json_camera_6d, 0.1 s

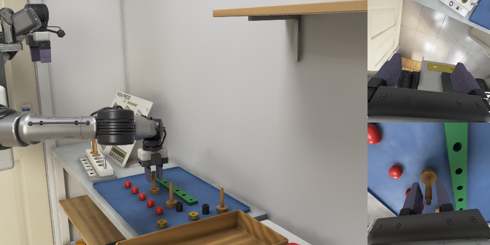R -105 191 1563, 3 97 22, 93 -11 35, 28. L -557 -248 1734, 3 97 22, 60 16 -78, 94. Base. Camera 596, -3 -97 -22
{"right": {"position": [-0.105, 0.191, 1.563], "rotation": [-0.365, -0.195, 0.910, 0.930, -0.113, 0.349], "gripper": 0.028}, "left": {"position": [-0.557, -0.248, 1.734], "rotation": [0.799, -0.160, 0.580, 0.601, 0.160, -0.783], "gripper": 0.094}, "base": [0.000, 0.000, 0.000]}

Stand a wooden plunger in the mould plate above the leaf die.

{"right": {"position": [-0.105, 0.191, 1.563], "rotation": [-0.357, -0.196, 0.913, 0.933, -0.111, 0.341], "gripper": 0.000}, "left": {"position": [-0.557, -0.248, 1.734], "rotation": [0.798, -0.159, 0.581, 0.601, 0.160, -0.783], "gripper": 0.094}, "base": [0.000, 0.000, 0.000]}
